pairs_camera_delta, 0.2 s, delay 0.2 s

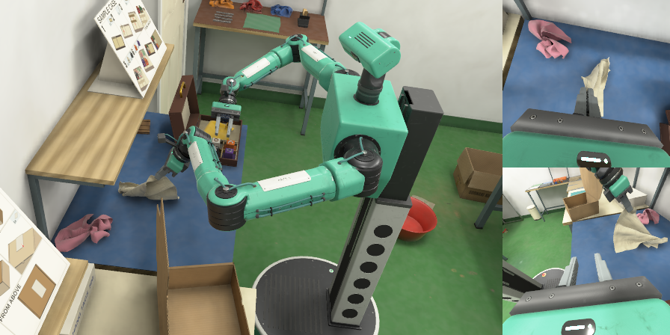R -108 -131 1834, -11 88 -46, -99 -14 -4, 33. L -313 26 1650, -67 55 50, 9 -61 79, 2. Base. Camera 2007, 13 -78 -61

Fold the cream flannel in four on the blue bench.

R: position x=+0 y=+0 z=+0 | L: position x=+53 y=-35 z=-32 rotation rx=+0.3 ry=-1.7 rz=-1.2 grip=+1 | base forward=+0 left=+0 turn_left=+0.0
